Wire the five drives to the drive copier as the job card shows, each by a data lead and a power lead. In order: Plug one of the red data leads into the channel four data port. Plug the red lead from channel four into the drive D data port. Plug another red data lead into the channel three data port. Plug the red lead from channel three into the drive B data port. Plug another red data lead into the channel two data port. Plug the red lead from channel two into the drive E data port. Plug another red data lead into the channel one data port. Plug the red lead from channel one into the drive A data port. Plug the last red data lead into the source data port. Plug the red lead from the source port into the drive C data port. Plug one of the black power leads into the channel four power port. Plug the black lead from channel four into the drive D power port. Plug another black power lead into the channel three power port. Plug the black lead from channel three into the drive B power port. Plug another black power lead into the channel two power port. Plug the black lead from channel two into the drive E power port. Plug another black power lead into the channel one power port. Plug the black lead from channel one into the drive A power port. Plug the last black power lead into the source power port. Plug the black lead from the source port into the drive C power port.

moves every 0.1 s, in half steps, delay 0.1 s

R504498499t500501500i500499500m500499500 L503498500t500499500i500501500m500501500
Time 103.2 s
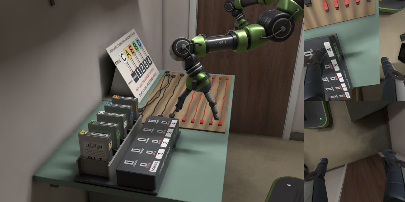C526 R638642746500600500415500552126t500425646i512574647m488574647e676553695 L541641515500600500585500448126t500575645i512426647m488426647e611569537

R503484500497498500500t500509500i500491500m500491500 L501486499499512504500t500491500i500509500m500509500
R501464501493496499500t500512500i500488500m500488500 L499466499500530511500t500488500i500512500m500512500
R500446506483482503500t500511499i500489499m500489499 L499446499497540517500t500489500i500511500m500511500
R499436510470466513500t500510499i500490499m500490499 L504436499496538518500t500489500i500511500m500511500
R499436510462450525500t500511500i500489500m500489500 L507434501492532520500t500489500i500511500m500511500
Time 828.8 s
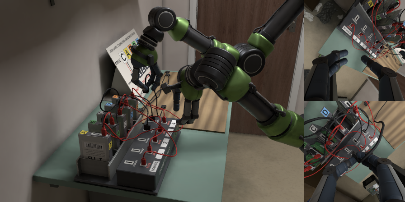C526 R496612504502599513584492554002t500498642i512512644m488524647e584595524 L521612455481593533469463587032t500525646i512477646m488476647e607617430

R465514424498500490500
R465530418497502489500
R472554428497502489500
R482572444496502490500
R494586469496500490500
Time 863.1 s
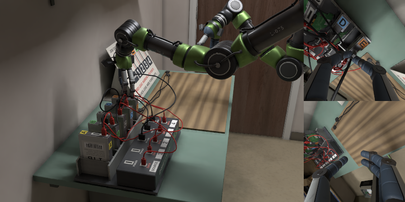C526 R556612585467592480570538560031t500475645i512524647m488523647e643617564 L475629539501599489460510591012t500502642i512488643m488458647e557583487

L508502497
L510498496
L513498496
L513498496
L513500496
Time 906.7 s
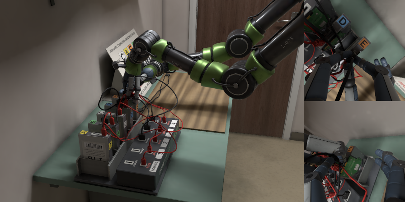C526 R476635549428539443469555577100t500441646i512558647m488558647e590595574 L476633539476597494459495591018t500503640i512487643m488449647e570597482

hold
hold
hold
R501496499
R501492499
R500492497
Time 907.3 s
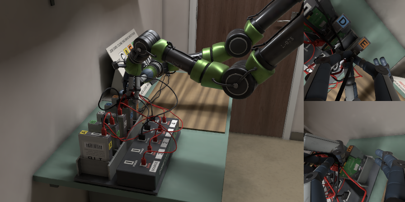C526 R476635549428539443469555577100t500441646i512558647m488558647e590594574 L476633539476597494459495591018t500503640i512487643m488449647e570597482

hold
R500500497
hold
R501504499
hold
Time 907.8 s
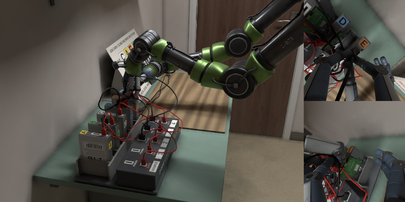C526 R475635549428539443469555577100t500441646i512558647m488558647e590594574 L476633539476597494459495591018t500503640i512487643m488449647e570597482

hold
hold
R504502499 L504500499
L503496497
hold
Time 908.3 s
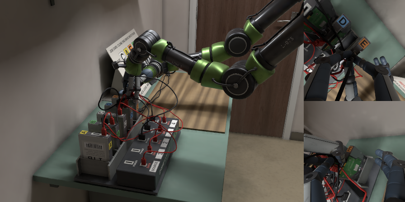C526 R475635549428539443469555577100t500440645i512558647m488558647e589594574 L477633539476597494459495591018t500503640i512487643m488449647e570597482

Rt500501500
hold
Rt500502500
hold
hold
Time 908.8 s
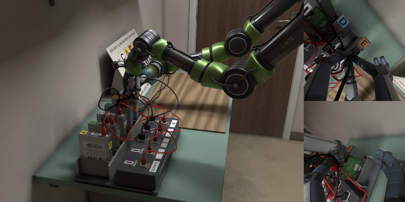C526 R476636549428539442469556577101t500440645i512558647m488558647e589594574 L477633538476597494459495591019t500503640i512487643m488449647e570598482

Rt500503501
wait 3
Lt500520508i500492500
Lt500536510i500488499
Lt500544507i500485498
Rt500503500 L501500499t500516503i500495501
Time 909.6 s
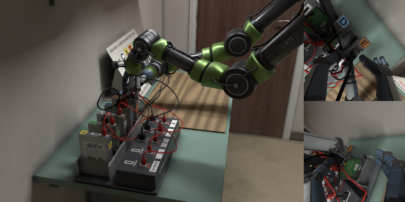C526 R476636549428539442469556577100t500440646i512558647m488558647e589594574 L477633538476597494459495591055t500536650i512478642m488449647e570597482

Lt500484498i500503503
Lt500470496i500506504
Lt500475495i500505503
Lt500485496i500504502
Lt500493498i500505502
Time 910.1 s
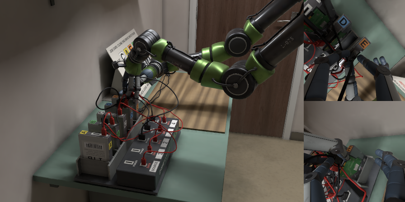C526 R476636549428539442468556577100t500441645i512558647m488558647e589594574 L477633538476597494459495591031t500514646i512482646m488449647e570597482

Lt500492498i500506502
Lt500490497i500508501
Rt500502501 Lt500496499i500508500
Lt500499500i500507498
Rt500503501 Lt500502500i500507495
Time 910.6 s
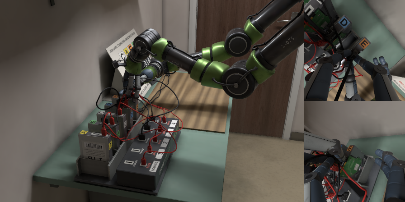C526 R476636548428539442468555577100t500440645i512558647m488558647e589594574 L477632538476597494459495591023t500506645i512484649m488449647e570597482

Lt500504500i500503495
Lt500505501i500500495
Lt500506502i500496497
Lt500505503i500494500
Rt500501500 Li500492504
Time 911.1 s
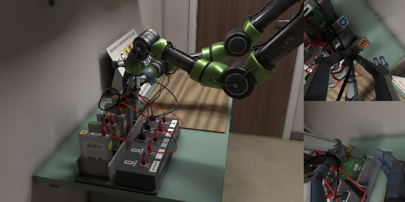C526 R476636549428539442469555577099t500442646i512558647m488558647e589594574 L476633538476597494459495591026t500511645i512485643m488449647e570597482

L501502499t500500502i500497504
Lt500496500i500501502
Lt500493498
Rt500499500 Lt500491496i500502500
Lt500490495
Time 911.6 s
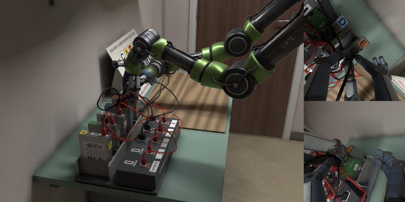C526 R476636549428539443469555577098t500442646i512558647m488558647e589594574 L476633539476597495459495591026t500509646i512483646m488449647e570597482

Lt500492495
Lt500498497
Lt500503499
Lt500508503
Lt500512505i500499501
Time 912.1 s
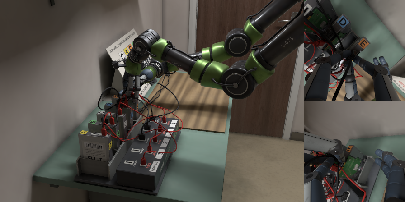C526 R476636549428539443469555577100t500441646i512558647m488558647e589594574 L476633538476597494459495591021t500505642i512485646m488449647e570597482

R501498499 Lt500509505i500498502
Lt500507505i500497502
Lt500500502i500496502
Lt500495499i500495502
Lt500493497i500494502
Rt500500499 Lt500489494
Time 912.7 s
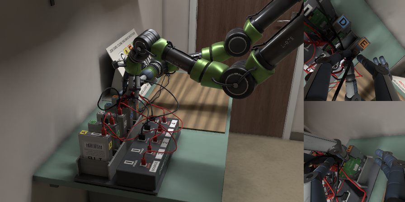C526 R476636549428539443469555577100t500441646i512558647m488558647e589593574 L477633538476597494459495591030t500514648i512484647m488449647e570597482

Lt500487491i500493501
Lt500487490
R503498497 Lt500498498i500494500
Lt500506505i500496501
Rt500500501 Lt500515510i500498501
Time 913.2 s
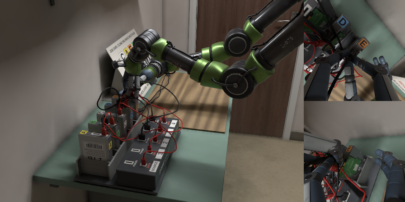C526 R475636549428539443469555577100t500441645i512558647m488558647e589594574 L476633539476597494459495591019t500501640i512482646m488449647e570597482

Lt500517510i500500502
Lt500513506i500502501
Lt500506502i500502500
Lt500495497i500503499
Lt500491496i500503499
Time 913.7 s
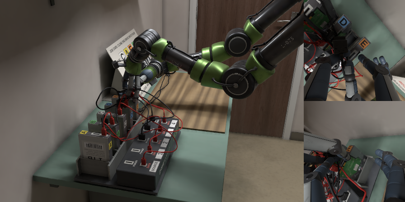C526 R476636549428539443469555577100t500441646i512558647m488558647e589594574 L477633538476597494459495591036t500518650i512483647m488449647e570597482

Lt500488494i500503499
Lt500486492
Lt500483490i500500501
Lt500483489i500498501
Lt500491495i500496502
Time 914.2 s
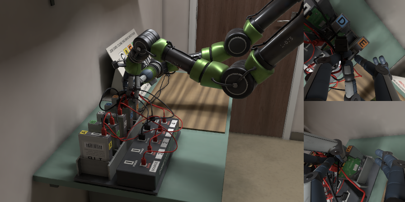C526 R475636549428539443469555577100t500441646i512558647m488558647e589594574 L476633539476597494459495591019t500504642i512486645m488449647e570597482

Lt500506504i500492503
Lt500511508i500489504
Lt500511507i500487504
Li500486504
Lt500504502i500486503
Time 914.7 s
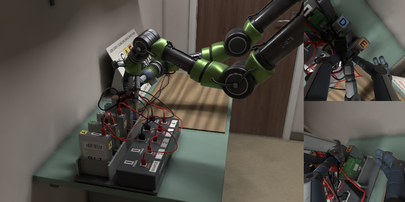C526 R475636549428539443469555577100t500441646i512558647m488558647e589594574 L476633539476597494459495591021t500505643i512484647m488449647e570597482

Li500488502
Lt500501500i500490501
Li500493500
Li500496500
Li500500501
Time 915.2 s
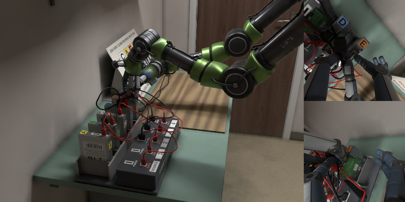C526 R475636549428539443469555577100t500441646i512558647m488558647e589594574 L476633539476597494459495591027t500508645i512480646m488449647e570597482

Li500504501
Lt500499501i500507501
Li500509500
Lt500498500i500510499
Lt500497499i500510497
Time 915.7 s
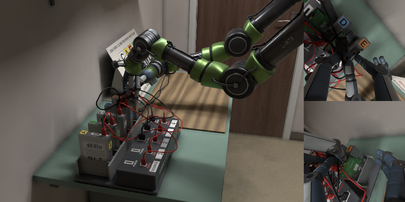C526 R476636549428539443469555577100t500441646i512558647m488558647e589594574 L477632538476597494459495591026t500509646i512483648m488449647e570597482

hold
Rt500499499 Lt500500499i500495500
Li500493501
Lt500503500
hold
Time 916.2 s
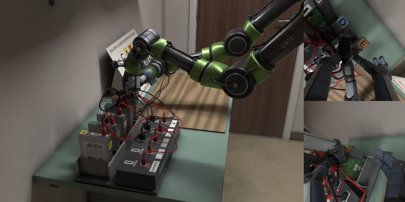C526 R475636549428539443469555577100t500441645i512558647m488558647e589594574 L476633539476597494459495591023t500508644i512486646m488449647e570597482

Lt500503501i500497500
Rt500500501 Lt500502502i500496500
Li500495501
Lt500501503i500498501
Lt500500502i500500501
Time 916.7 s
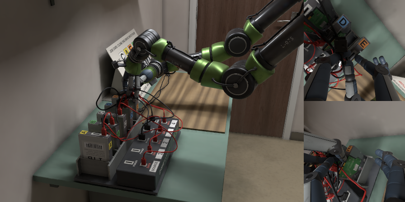C526 R475636549428539443469555577100t500441646i512558647m488558647e589594574 L476633539476597494459495591026t500509645i512483646m488449647e570597482

Li500501500
hold
Lt500500499
Rt500500499 Lt500500497
Lt500501496
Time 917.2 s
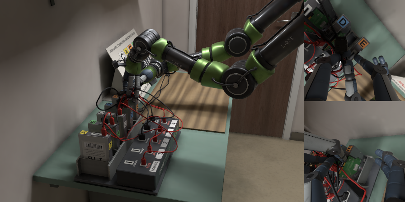C526 R476636549428539443469555577100t500441646i512558647m488558647e589593574 L476632539476597495459495591025t500508646i512484646m488449647e570597482

hold
Lt500500499
Lt500500502i500497501
Li500496502
Li500494503
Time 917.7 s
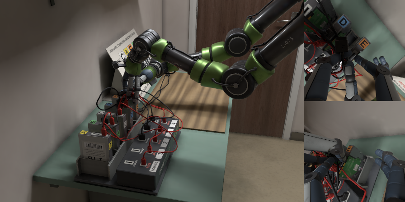C526 R475636549428539443469555577099t500442645i512558647m488558647e589594574 L476633538476597494459495591025t500509644i512485646m488449647e570597482

Lt500500502i500493503
Lt500500503
Li500492502
Li500493501
Lt500502500i500496499
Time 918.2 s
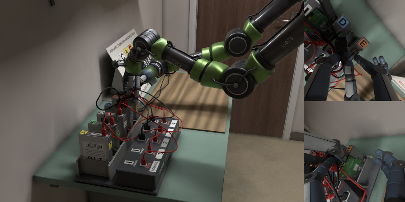C526 R476636549428539443469555577099t500441645i512558647m488558647e589594574 L476632539476597494459495591025t500507646i512482648m488449647e570597482

Lt500503499i500500498
Lt500501498i500504499
Lt500502498
hold
hold
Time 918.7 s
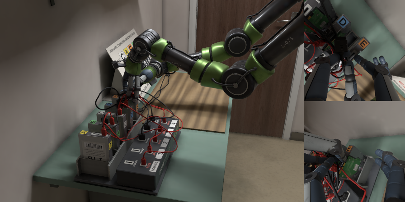C526 R475636549428539443469555577099t500441645i512558647m488558647e589594574 L476633539476597494459495591026t500509644i512483646m488449647e570597482

Lt500500501i500501501
Lt500499501
Li500500502
Rt500499501 Lt500498502i500499502
Lt500497502i500498501
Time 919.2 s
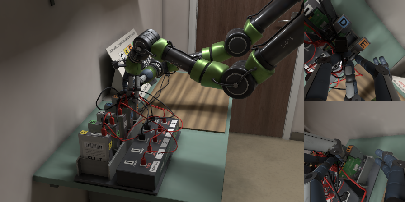C526 R475636549428539443469555577099t500442645i512558647m488558647e589594574 L476633538476597494459495591025t500509645i512484647m488449647e570597482

hold
Rt500499500 Lt500498500i500498499
Lt500500499i500500499
Lt500501498
Lt500503497
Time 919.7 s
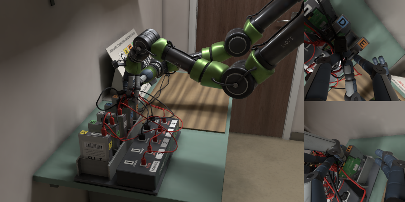C526 R475636549428539443469555577100t500441646i512558647m488558647e589593574 L476632539476597495459495591024t500507646i512483647m488449647e570597482

Rt500499499 Lt500504497
hold
Lt500500501
Lt500498502i500498501
Lt500498502i500497501
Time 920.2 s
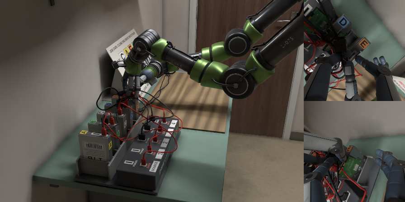C526 R475636549428539443469555577100t500441645i512558647m488558647e589594574 L476633538476597494459495591027t500511643i512485646m488449647e570597482

R504496499 Li500496502
R507492501 Lt500498502i500495502
R510488504 Li500495502
R511486506
R511484506
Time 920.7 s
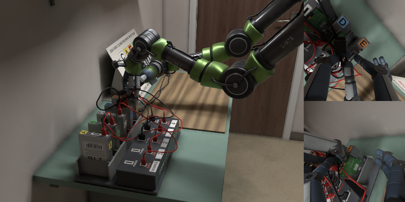C526 R476635549428540443469555577100t500440645i512558647m488558647e590594574 L476632539476597494459495591025t500508646i512482647m488449647e570597482

R511484506t500501500 Lt500501500i500499500
R514482508506498500500t500501500 Lt500501498i500501498
R520476514513496498500
R524468518518494498500 Lt500501500i500501500
R530464521523492497500
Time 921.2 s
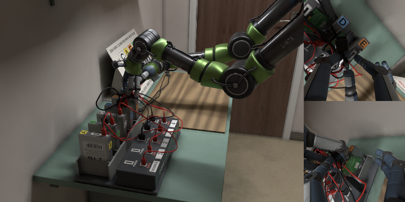C526 R478632551429541443468553578100t500441645i512558647m488558647e594597574 L476633539476597494459495591025t500508644i512483646m488449647e570597482

R530464521524492495500
R530464521524490495500 Lt500500501
R530464521524490495500 Lt500500501
R529464522524490495500
R524470518520492497500 Lt500500501
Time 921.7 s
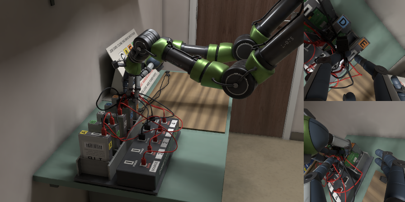C526 R484625555433552447465541584100t500441645i512558647m488558647e598600575 L476633539476597495459495591025t500508645i512484647m488449647e570597482

R517480511
Lt500500499
hold
Lt500501499
Lt500501499
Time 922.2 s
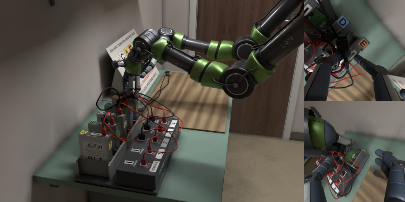C526 R487622558436557449462534586100t500441645i512558647m488558647e599601575 L476633539476597495459495591025t500508645i512484647m488449647e570597482

Rt500505500i500496500m500496500 Li500499500
R507502496504498501500t500513500i500488500m500488500
R514504491510496504500t500513500i500488500m500488500 Lt500499501i500497500
R520506488513494504500t500513500i500488500m500488500 Lt500498502
R521508487514492505500t500513500i500488500m500488500 Lt500498503i500496501
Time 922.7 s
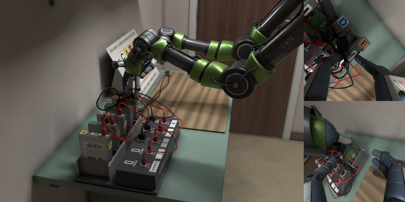C526 R488622558436558450461532586080t500451645i512548647m488549647e599601575 L476633538476597494459495591025t500509644i512484646m488449647e570597482

R520508488514492505500t500512500i500488500m500488500 Lt500498503i500499501
R520508488514492505500t500512500i500488500m500488500 Li500501501
R520508488514492505500t500512500i500488500m500488500 Lt500501500i500501500
R520508488516492507500t500512500i500488500m500488500 Lt500502497i500501500
R520508488516494507500t500503500i500492500m500492500 Lt500504495
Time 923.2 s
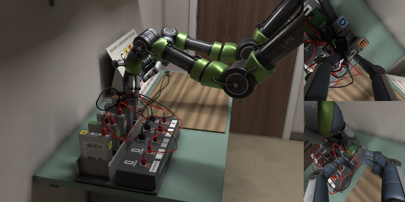C526 R492624556436561452455521587040t500472645i512529647m488530647e603604573 L476632539476597495459495591024t500507647i512483647m488449647e570597482

R521508487514494505500t500510497i500492498m500492498 Lt500504494
R521508487514492505500t500503500i500497500m500497500 Lt500503497
R521508487514492505500t500508498i500493499m500493499 Lt500500501i500498500
R521508487514492505500t500521491i500482494m500482494 Lt500498504i500497501
R521508487514492505500t500503499i500497499m500497499 Li500495501
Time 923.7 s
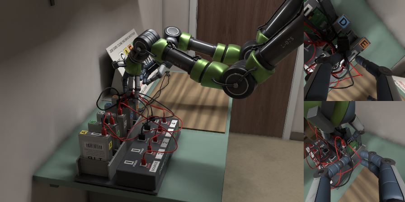C526 R496626554436562455451511586023t500480644i512520646m488521646e605605571 L476633538476597494459495591027t500511642i512485646m488449647e570597482

R522508488514492505500t500492504i500505502m500505502 Li500494502
R518508490514494505500t500487506 Lt500498501i500494502
R510508490510496504500 Lt500498501
R501510490 Lt500498501i500497502
R494510489 Li500499502
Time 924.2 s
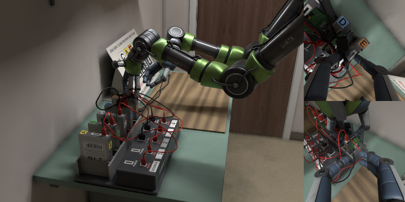C526 R499628552436564458446501584023t500480646i512519646m488520646e609607569 L476633539476597494459495591026t500508646i512482647m488449647e570597482

R491512489 Li500501501
R490510490 Lt500499499i500503500
R489512492 Lt500499497i500504498
R489510492
R490510490
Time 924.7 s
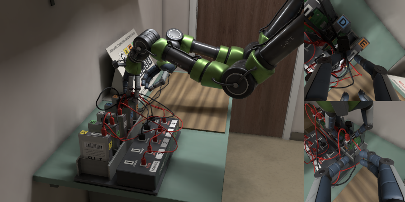C526 R497630550436564458446500584023t500479646i512520646m488520646e607607569 L476633539476597494459495591025t500508645i512484647m488449647e570597482

Lt500500501i500497500
Lt500501503i500495501
R500498497 Lt500501503
Lt500502503i500499500
hold
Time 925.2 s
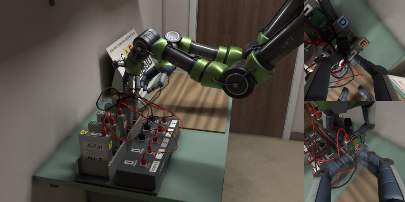C526 R496632549436564458446500584023t500479646i512520646m488520646e606606568 L476632539476597495459495591025t500508646i512483646m488449647e570597482

Lt500502501i500501500
Lt500503499
Lt500503497
Lt500503497
hold
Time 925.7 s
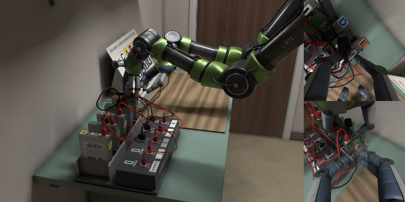C526 R496632549436564458446500584023t500479646i512520646m488520646e606606568 L476633538476597495459495591025t500509645i512484646m488449647e570597482

Lt500500501i500499501
Lt500486495i500497501
Li500496502
Lt500483493i500495502
Lt500492497i500494503
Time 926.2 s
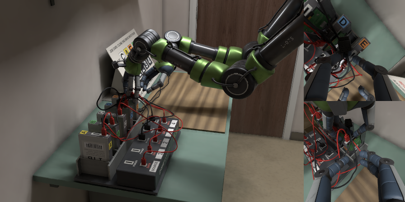C526 R496632549436564458446500584023t500479646i512520646m488520646e606606568 L476633538476597494459495591017t500501640i512485646m488449647e570597482

Lt500498500i500494503
Lt500502501i500493503
hold
Li500493502
Lt500501500i500493501
